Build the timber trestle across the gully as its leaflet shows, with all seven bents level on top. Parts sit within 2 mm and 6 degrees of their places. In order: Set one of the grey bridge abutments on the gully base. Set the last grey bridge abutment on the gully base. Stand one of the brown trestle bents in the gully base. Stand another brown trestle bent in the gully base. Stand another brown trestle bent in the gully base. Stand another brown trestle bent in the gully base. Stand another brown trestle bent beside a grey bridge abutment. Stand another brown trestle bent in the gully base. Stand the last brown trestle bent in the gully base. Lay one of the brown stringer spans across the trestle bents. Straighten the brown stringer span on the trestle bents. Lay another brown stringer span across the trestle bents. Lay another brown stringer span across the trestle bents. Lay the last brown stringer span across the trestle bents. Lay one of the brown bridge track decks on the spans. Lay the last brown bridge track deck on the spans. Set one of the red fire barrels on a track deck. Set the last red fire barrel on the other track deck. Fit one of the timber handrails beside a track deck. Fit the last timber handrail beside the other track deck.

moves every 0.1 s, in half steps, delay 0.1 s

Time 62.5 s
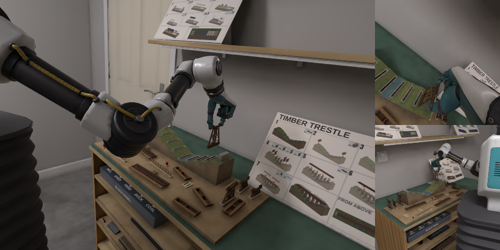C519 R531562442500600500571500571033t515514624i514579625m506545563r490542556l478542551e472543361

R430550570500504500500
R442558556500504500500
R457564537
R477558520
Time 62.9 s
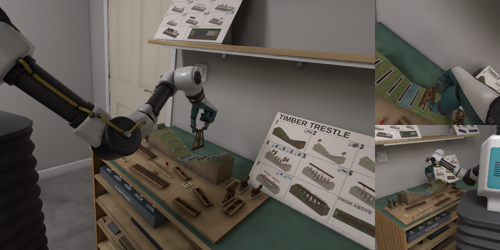C519 R519573454500600500573500569033t515514624i514579625m506545563r490542556l478542551e461556376

R489548508
R496530501
hold
R498500498
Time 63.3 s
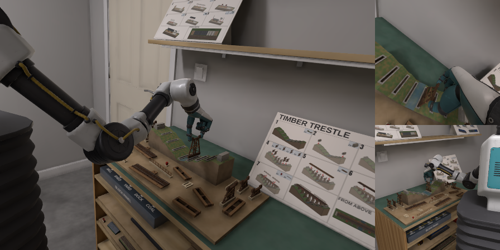C519 R517582456500600500573500569033t515514624i514579625m506545563r490543556l478542551e455560378

hold
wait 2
Rt499515498i502484498r500501500
hold
R500494498
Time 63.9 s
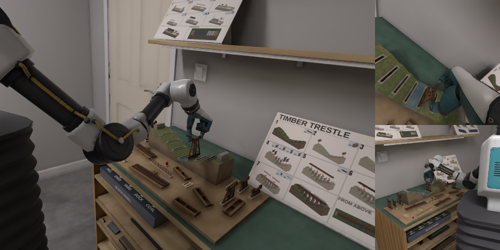C519 R517582456500600500573500569033t514514624i514579625m506545563r490543556l478542551e455560377

hold
hold
Rt502516498
hold
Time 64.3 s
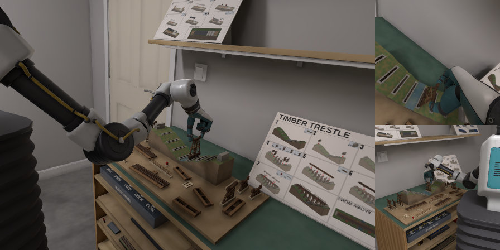C519 R517582456500600500573500569033t513515624i515579625m506545563r490543556l478542551e456560377

hold
hold
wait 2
R496498499
R494500499
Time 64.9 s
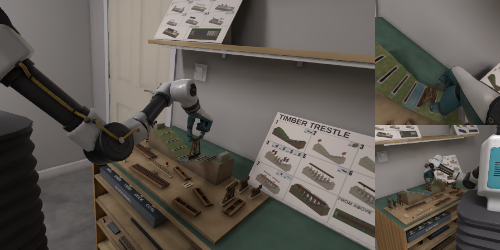C519 R518582456500600500573500569033t514514624i515579625m506545563r490543556l478542551e456560377

R494502499500500502500
R496504499
R498504498
R498502498
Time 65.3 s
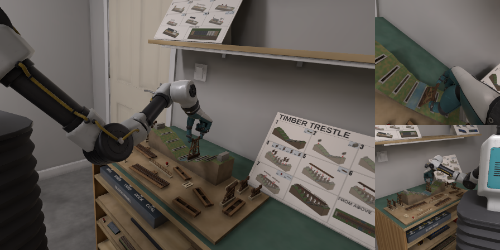C519 R517583456499600500573500569033t514514624i515579625m506545563r490543556l478542551e455560377

R496500499
R496500499
R498502500
R498504500
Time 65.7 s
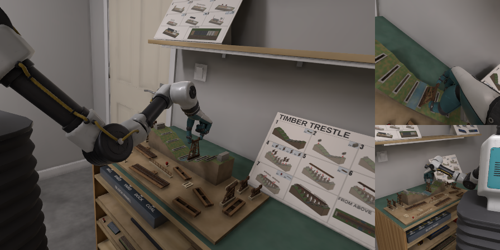C519 R517584456499600500573500569033t514515624i515579625m506545563r490543556l478542551e455561377

R498506498
R498504498
R498504498
hold
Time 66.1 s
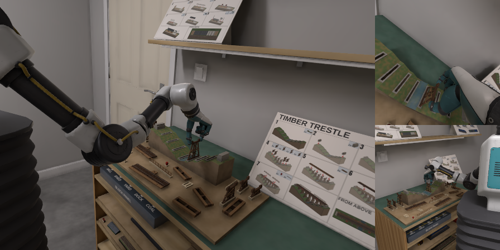C519 R517585456499600500573500569033t514514624i515579625m506545563r490543556l478542551e455561377

hold
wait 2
Rt503516498i502485498
R496498499
hold
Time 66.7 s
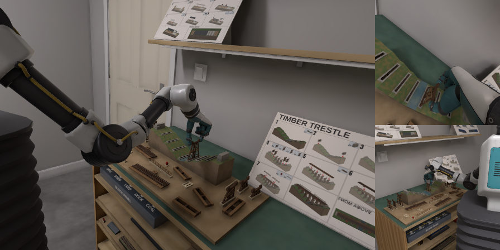C519 R517586456499600500573500569033t514515624i515579625m506545563r490543556l478542551e455561377

hold
Rt500508499i500492499
Rt499500500i500499500
Rt500498500i500502500
Rt500496500i500504500
Rt500493500i500506500m500499503r500499502l500499501
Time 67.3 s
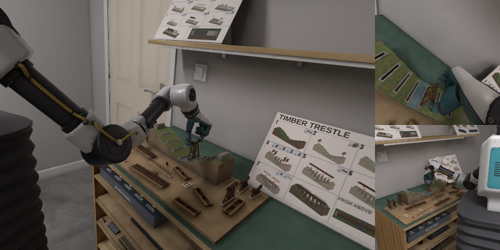C519 R517586456499600500573500569036t515513624i515582625m506545563r490543556l478542551e454561377

R498496500m500500506r500496503l501497503
Rt500497500i500502500m500500506r500499505l501498505
Rm500500506r500499503
Rm500499505r500501505l500500502
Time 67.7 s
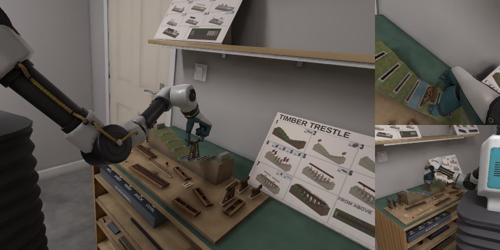C519 R517586456499600500573500569044t515507624i515587625m506544569r490541560l479539555e454561377

Rl500500502
R498494498m500500502
Rr500500502l501500502
R498484498
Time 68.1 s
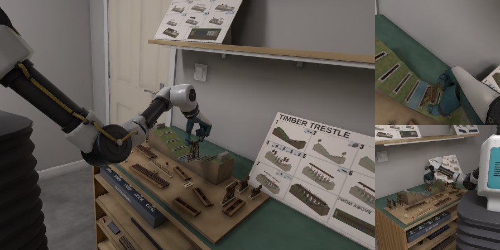C519 R517586456499600500573500569043t515507624i515587625m506543574r490541564l478539557e454561377

R498468498r500499501l500500502
R493454505t500498500i500502500r500499501
R484450515
R465456534i500501500
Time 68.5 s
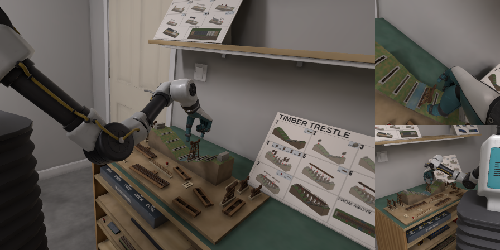C519 R516580457499600500573500569045t515506624i515588626m506544574r490540566l478539559e455560378

R444462556500498498500
R425472575
R416480584500496500500
R413488589
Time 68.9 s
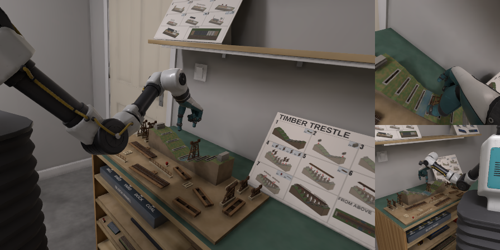C519 R506574468500600500572500569046t515505624i515588625m506544574r490540566l478539560e449561389

R415492587
R415496587500498498500
R415498587500496498500
R411502589
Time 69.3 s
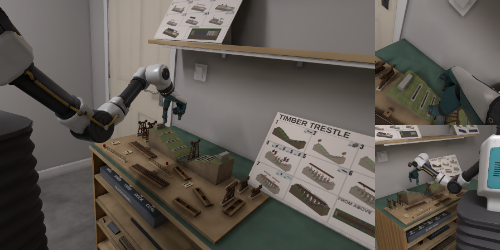C519 R490573485500600500571500571046t515505624i515588625m506544574r490540566l478539560e434560406

R411504589500496500500
R413508589500496500500
R415508587
R415512587500496500500
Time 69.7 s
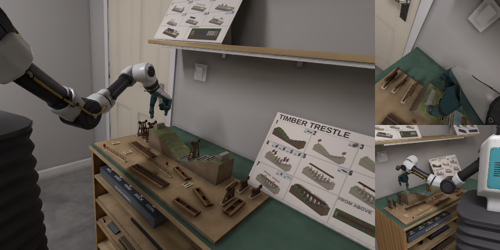C519 R473575503500600500569500573046t515505624i515588625m506544574r490540566l478539560e421554418

R415518587
R422524580
R430530570502498498500
R449534551
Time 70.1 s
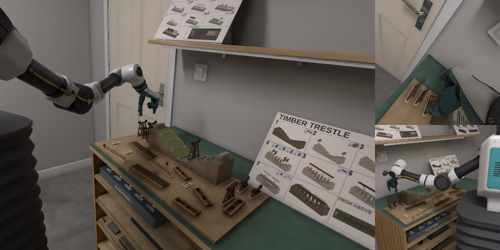C519 R457580519500600499568501574046t515505624i515588625m506544574r490540566l478539560e412545427

R470536527502498500500
R487528508
R496512501
hold
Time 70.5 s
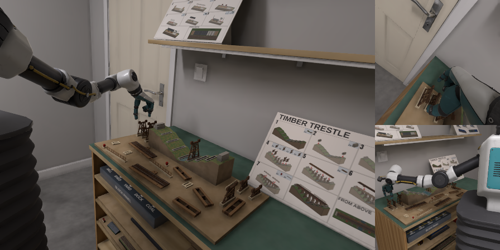C519 R452586524500600500567500574046t515505624i515588625m506544574r490540566l478539560e409540430

R498496498
hold
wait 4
R498510498t500503500i500497500
R495522497t500508500i500492500m500500498r500500498l501500498
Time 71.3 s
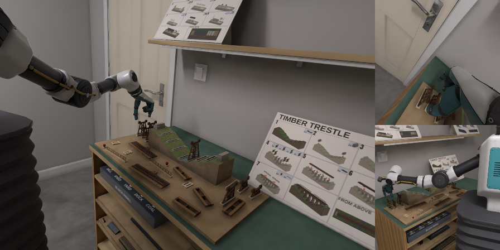C519 R452586525500600500567500574046t515505624i515588625m506544574r490540566l478539560e409541430

R495530497t500503500i500497500m500500501r499500500l501500500
R496526499t500498500i500502500m500500501r500500501
R498516498l500500501
Rt500498500
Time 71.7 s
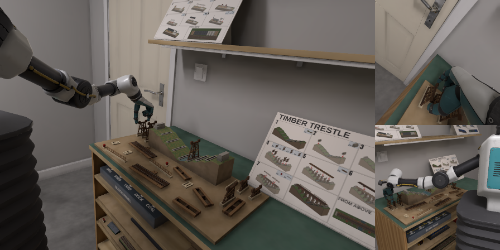C519 R452592524500600500567500574041t515508625i515585626m506544574r490540566l479539559e410541430

hold
Rt500504500i500496500
hold
Rt500504500i500496500
Rt500504500i500495500
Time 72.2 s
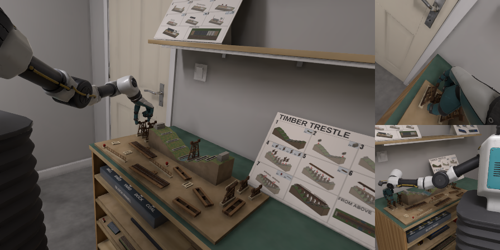C519 R452593524500600500567500574039t515510625i515583626m506544574r490540566l479539560e410541430

Ri500495500
Rt500503500i500495500
Ri500497500r500500499
Rt501508499i501492499m500500497r500500497l500501498
Rt501514498i501487498l501500497
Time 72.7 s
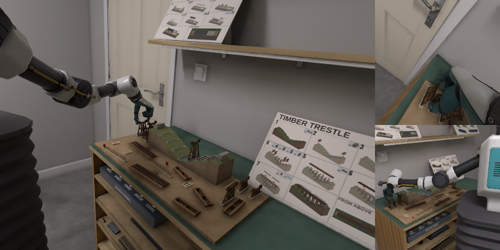C519 R452593524500600500567500574035t515512625i515579626m506544574r490540566l479539560e410541430

Ri501486498m500500497r500500497l501500497
R496494499t501516498i502484498m500500497r500500497l501500497
R496486499i502484498m500500497r500500497
R498474498m500500497r500500497l500500498
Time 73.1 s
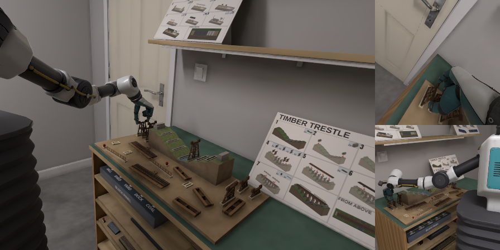C519 R452593524500600500567500574033t515514624i515578625m506544570r490540562l479539556e410541430

R498462498m500500497r500500497l500500498
R498456498
R498466498m500500497r500501498l500501498
R498482498
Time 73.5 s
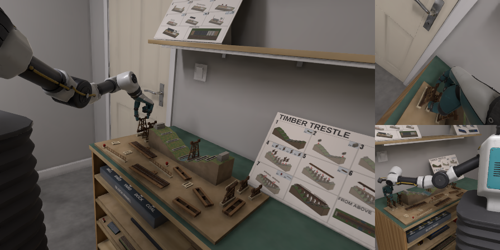C519 R452587525500600500567500574033t515513624i516578626m506544567r491540559l479539553e409541430

Rm500500497r499501498
hold
Rm500501499r499501499l500501499
R498486498
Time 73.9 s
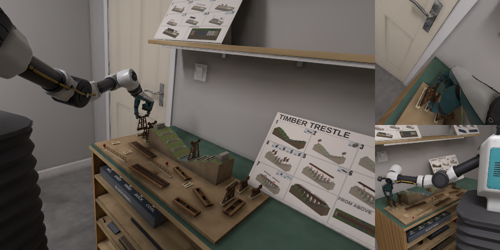C519 R452585524500600500567500574033t515513624i516578626m506544563r490541557l479540552e409541430

R498468498
R501444494r500502499
R510420484
R525410468500502500500
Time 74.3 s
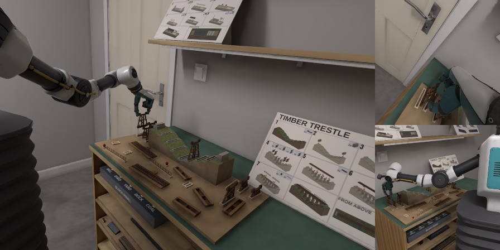C519 R452580524500600500567500574033t515513624i516578626m506545563r490542556l478541551e409540431

R544416448
R562434431500504500500
R572456419
R577472413
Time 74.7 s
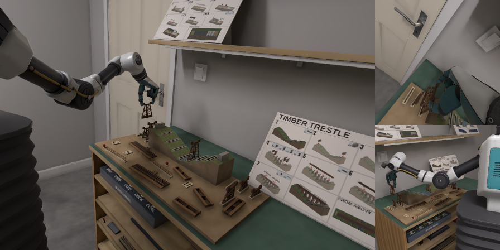C519 R460565516500600501568499573033t515513624i516578626m506545563r490543556l478541551e412543429

R577488413498502500500
R579498412498504498500
R579508412
R579516412500504500500
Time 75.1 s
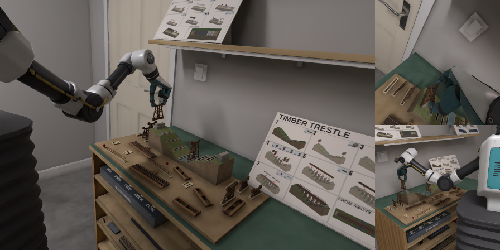C519 R476562499500600500569500572033t515513624i516578626m506545563r490543556l478541551e423551421

R577522413500504500500
R575530415500504500500
R570540420
R560548434500504500500
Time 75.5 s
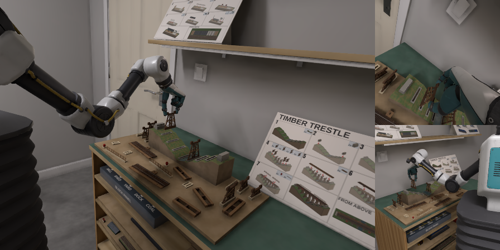C519 R491567483501600500571499570033t515513624i516578626m506545563r490543556l478541551e435558408

R543552453
R522550472
R506544487
R499530496500500498500
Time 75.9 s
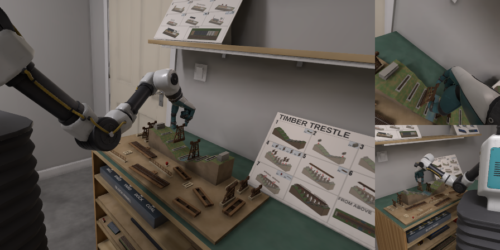C519 R501577473500600500572500569033t515513624i516578626m506545563r490543556l478541551e442562395

hold
hold
hold
hold
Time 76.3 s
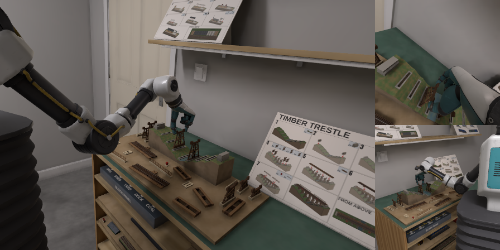C519 R501582472501600500572499569033t515513624i516578626m506545563r490543556l478541551e441563394

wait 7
R498496500
R498500500500500502500
R498502500
R498504498
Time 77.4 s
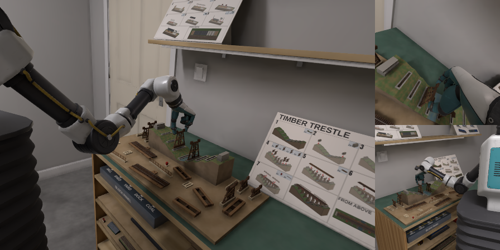C519 R501582473500600500572500569033t515513624i516578626m506545563r490543556l478541551e441563394

R498504498
R498504498
R498502498
R498500498
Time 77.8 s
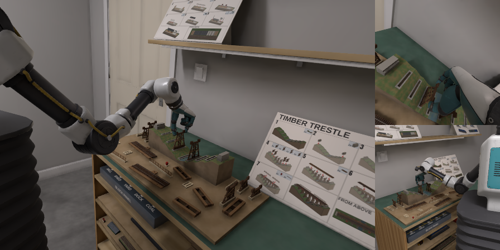C519 R502584473500600500572500569033t515513624i516578626m506545563r490543556l478541551e441563394

R498502498
R498504498
R498506498
R498504498
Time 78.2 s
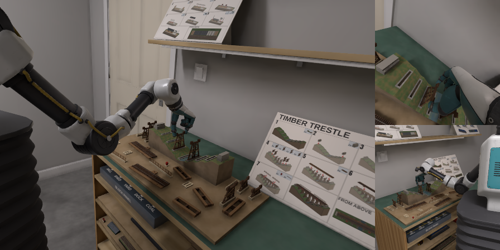C519 R502585472500600500572500569033t515513624i516578626m506545563r490543556l478541551e441564393

R496502499
hold
hold
hold
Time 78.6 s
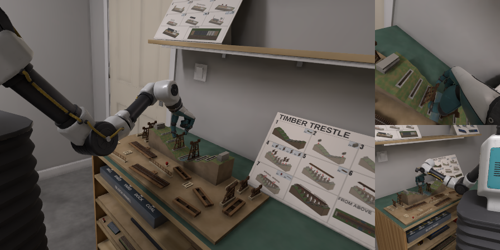C519 R502586472500600500572500569033t515513624i516578626m506545563r490543556l478541551e441564393

Rt501508499i500492499
Rt500499500i500499500
Rt500498500i500502500
Rt500496500i500504500
Rt500494500i500507500m500499503r500499502l500499502
Rt500496500i500506500m500500506r500496503l501497503
Rm500500506r500499505l501498505
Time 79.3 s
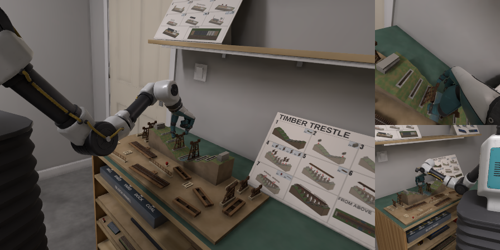C519 R501586472500600500572500569042t515508624i515585626m506544565r490542557l478541552e441564393

Ri500501500m500500506r500499503
Rm500499505r500501505
Rt500501500l500500502
Rm500500502
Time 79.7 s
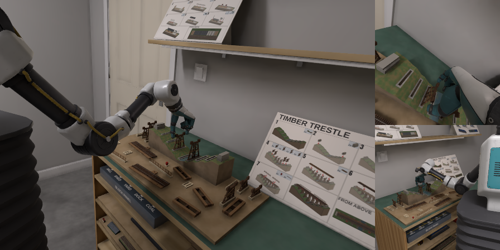C519 R502586472500600500572500569044t515507624i515587626m506544573r490541563l479539556e441564393

Rr500500502l500500502
R498486500
R498470500l501500502
R494456503t500498500i500502500r500499501
R489452506
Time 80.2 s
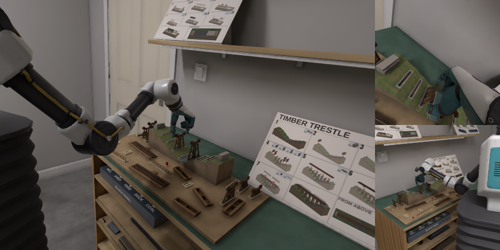C519 R502584473500600500572500569043t515507624i515587626m506544574r490541565l479539559e441564394

R475454522500498500500i500501500
R456462542
R437470563500496500500
R425478575500494500500
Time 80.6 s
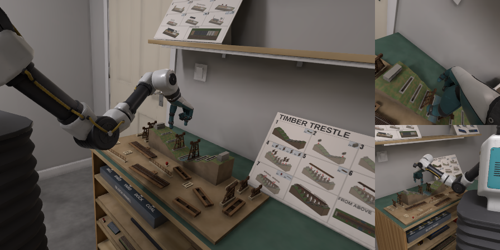C519 R498576477500600500572500570045t515506624i515588626m506544574r490540566l479539560e439561399

R420484580500494500500
R418492580500494498500
R420498580500494498500
R422504580500494500500
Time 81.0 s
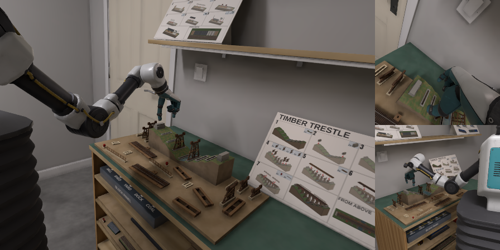C519 R483573492500600500569500572045t515506624i515588626m506544574r490540566l479539560e427557412

R427510573
R437520561500496500500
R454526542
R475528522
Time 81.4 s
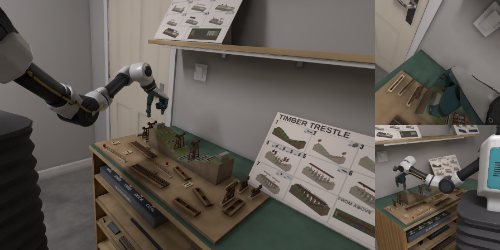C519 R469576506500600500567500575045t515506624i515588626m506544574r490540566l479539560e417552421

R491522508
hold
hold
hold
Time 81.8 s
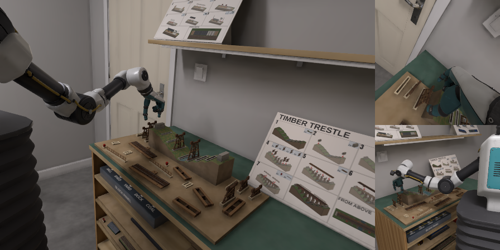C519 R466581509500600499566500575045t515506624i515588626m506544574r490540566l479539560e415552422

hold
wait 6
R496510499t500503500i500498500
R496524499t500508500i500493500m500500498r500500498l500500498
R495534497t500503500i500498500m500499500r500500499l500500499
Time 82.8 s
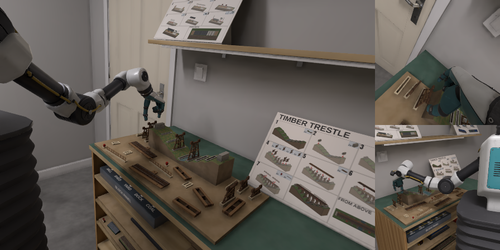C519 R466582509500600500566500575043t515507624i515587626m506544574r490540566l479539560e415552421

R497530496t500498500i500501500m500500501r500500501l500500501
R498516498i500503500l500500501
R498504498r500500501
hold
